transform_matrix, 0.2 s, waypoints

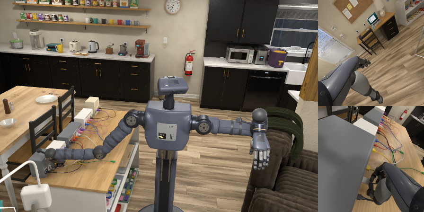R 125 -778 32, 9 -21 -97, -98 14 -12, 0, tips 16 36 107, 19 52 108, 6 44 67, -10 42 60, -22 40 55. L 410 452 472, 0 0 -100, -100 0 0, 96, tips 15 12 123, 21 -106 124, 4 -106 125, -13 -107 122, -28 -104 102. Base. Camera 1441 65 1198, -91 -8 -42, -11 99 4
right matrix: -0.164 -0.982 0.089 0.125 -0.967 0.143 -0.210 -0.778 0.193 -0.121 -0.974 0.032; gripper: 0.000; thumb: 0.016 0.036 0.107; index: 0.019 0.052 0.108; middle: 0.006 0.044 0.067; ring: -0.010 0.042 0.060; little: -0.022 0.040 0.055
left matrix: 0.000 -1.000 0.000 0.410 -1.000 0.000 0.000 0.452 0.000 0.000 -1.000 0.472; gripper: 0.096; thumb: 0.015 0.012 0.123; index: 0.021 -0.106 0.124; middle: 0.004 -0.106 0.125; ring: -0.013 -0.107 0.122; little: -0.028 -0.104 0.102
base: 0.000 0.000 0.000

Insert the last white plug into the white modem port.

right matrix: -0.164 -0.982 0.089 0.124 -0.967 0.143 -0.210 -0.780 0.194 -0.121 -0.974 0.032; thumb: 0.017 0.040 0.105; index: 0.020 0.049 0.106; middle: 0.006 0.044 0.068; little: -0.021 0.040 0.055
